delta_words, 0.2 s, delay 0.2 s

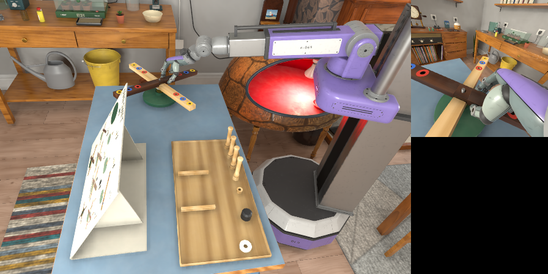R -124 644 1089, -34 87 -35, -71 0 70, 26, tips 15 27 122, 24 68 123, 7 68 123, -8 29 64, -17 31 57. Camera 730, 5 67 74, 100 -8 0

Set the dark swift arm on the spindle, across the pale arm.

R down 10 tipaway 0 close 15t503526490i498485496m499488495r500500498l501500501
